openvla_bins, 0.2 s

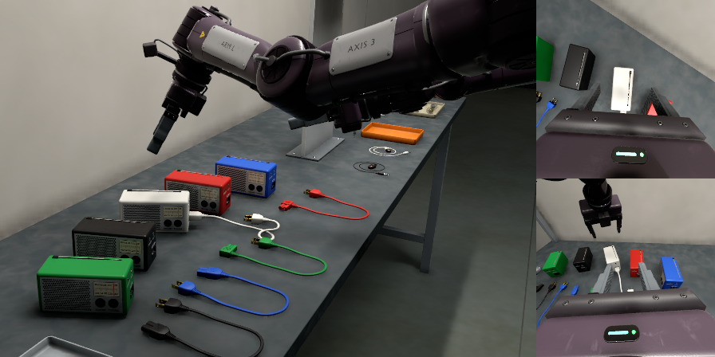R 56 -112 1179, -94 22 28, 20 -33 92, 46. L -208 -75 1169, -50 82 27, -6 -34 94, 90. Camera 1319, 5 -94 -34

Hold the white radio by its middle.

127 141 132 128 128 128 106 127 141 133 128 128 128 209
